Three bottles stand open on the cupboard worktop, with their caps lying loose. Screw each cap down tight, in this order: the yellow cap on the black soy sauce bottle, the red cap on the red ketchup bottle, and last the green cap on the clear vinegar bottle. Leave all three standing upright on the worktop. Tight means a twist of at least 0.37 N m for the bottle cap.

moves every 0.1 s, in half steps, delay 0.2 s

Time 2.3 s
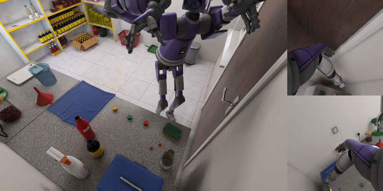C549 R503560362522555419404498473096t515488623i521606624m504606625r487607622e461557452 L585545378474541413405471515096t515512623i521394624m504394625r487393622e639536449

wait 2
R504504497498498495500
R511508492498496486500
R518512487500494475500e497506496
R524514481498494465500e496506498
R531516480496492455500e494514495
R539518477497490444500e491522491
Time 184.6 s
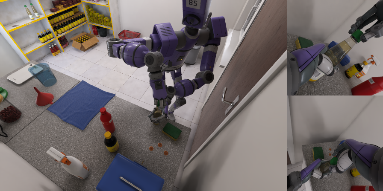C549 R521638359500600501540501408035t515522625i523572626m506572625r490541566e459606432 L511668354412514455455500589003t515465622i521441623m504453621r488447620e607661432

R498500499500390500500e522450466
R500500500500388500500
R502502501501388498500
R503498499499386497500
R503498499499388497500
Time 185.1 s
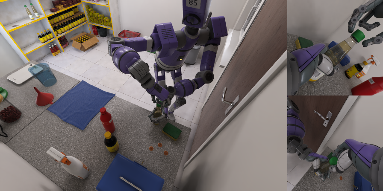C549 R520638358499600501598501482035t515522625i523572626m506572625r490541566e466595422 L511668354412514455455500589003t515465622i521441623m504453621r488447620e607660432

R501500498498398499500
R500500500500418500500 Lm501501499
R499500502500444500500
R500500500500474500500
hold
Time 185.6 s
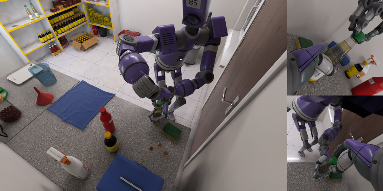C549 R521638358500600501577499564035t515522625i523572626m506572625r490541566e481588407 L511668354412514455455500589003t515465622i521441623m505453620r488447620e607660432

hold
hold
Rt500505500i500493500m500495500
R500500500500502500500
R500502500500504500500t500505500i500493500m500495500
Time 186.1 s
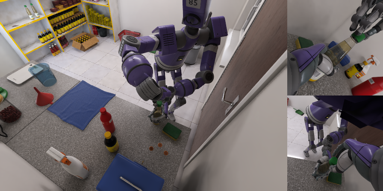C549 R521638358500600501573499568035t515522625i523572626m506572625r490541566e482588406 L511668354412514455455500589003t515465622i521441623m505453620r488447620e607660432

Ri500498499
R500500500500504500500t500508498i500495498m500497499r500500499 Li500503500
R500500500500510500500t501515495i499491497m500494497r500500497
R500500500500530500500t502520494i499489497m500492497
R499500502500554500500i498489497r500500497
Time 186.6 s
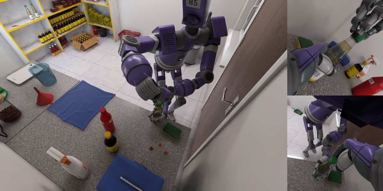C549 R521638358500600501575499566023t515527624i524565625m506566625r490541565e481588407 L511668354412514455455500589003t515465622i521440623m505453620r488446620e607660432

R499500502499580502500t503515496m499494498r500500497 Lt502490497i500506498r500503499
R499500502499598502500t503514496i498491497
R499500502500606500500t503516495i498490497r500500497
R500500500500610500500t503519494i498488496m500493497 Li500504500m500501500
R502500501500608500500t504521493i498487496m500492497r500501497
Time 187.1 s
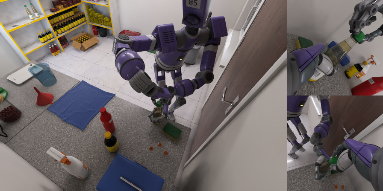C549 R520638358499600500600501509021t514529624i524564625m506564624r490541561e467594421 L511668354411514456455500589002t516465622i522441623m505453620r488447620e607660432

R502500501500610500500
R502500501500610500500r500501498
R503500499500608500500r500501498
R503500499500608500500
R500500500500610500500e513464484 Lt500490498i499506498
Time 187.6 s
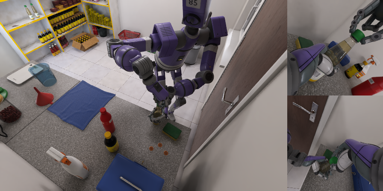C549 R521638359500600501564501423020t514529624i524564625m506564624r490542557e459606432 L511668354412514456455500589003t516465622i522440624m505454620r488447620e607660432

R498500499499610502500
R498500499501612503500
R499500497501608503500
R499500497501606503500
R500500500501592503500t505520494m500493497r500501500
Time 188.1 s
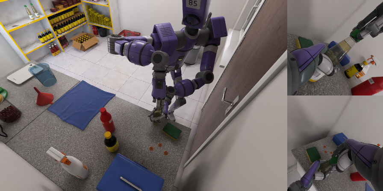C549 R521638359501600501472501404020t514529624i524564625m506564624r490543556e467588424 L511668354411514456455500589003t516466623i521441623m505454620r488447620e607661432

R500500500501574503500e566450456
R500500500501544503500
Rt508518495i498489497
Rm500493498
Rt509517495i498490497
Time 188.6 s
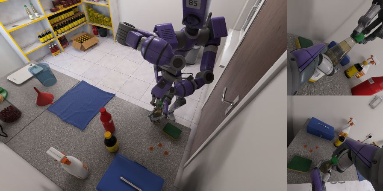C549 R521639358500600500422500438021t511529624i524563625m506565624r490543556e479576416 L511668354411514456455500590003t515466623i521441623m505454620r488447620e608661432

Rt507513497i498493498m500495498
R500500500499498502500t502504499i499497499m500498499
R500500500496492503500t500499500i500501500m500500499
R502500501496472503500t500499500i500501500m500501500
R502500501499446502500t501499500i500502500m500502500
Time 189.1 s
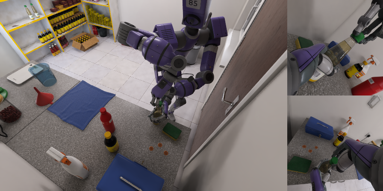C549 R521638358499600500423499437022t511528624i524564625m506566625r490543556e479576416 L511668354411514456455500589003t515466623i521441623m505454620r488447620e607661432

R499500502502420501500t501498500i500502500m500502500
R497500501502404501500t501494500i500507500m500506500r500499502
R500500500501408503500t502494500i500507500m500507500r500499505
R500500500500426500500m500504501r500499505
R498500499500452491500t502498501r500499505
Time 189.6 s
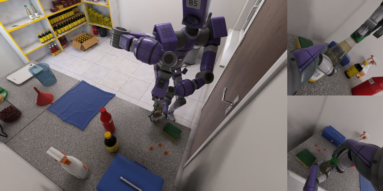C549 R521638358499600499473498404032t512523624i524570626m506571625r490543557e464591427 L511668354412514455455500589003t515466623i521441623m505454620r488447620e607661432

R496502500503472481500r500499505
R494502499506482476500t501500500i499500500r500499504
R494502499506482471500t501500500r500499503
R495500497506482471500 Lt501488497i500504499
R495500497506482471500
